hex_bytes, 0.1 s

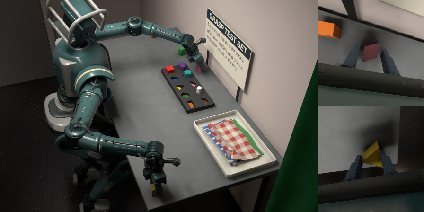R -13 1209 898, 0 100 0, 40 1 -92, 41. L 244 1207 1735, 43 89 18, 40 -1 -92, 48. Base. Camera 1247, 0 66 75, 100 0 0

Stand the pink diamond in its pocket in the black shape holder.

800800800800800800B7B8008008008008008008F7800800800
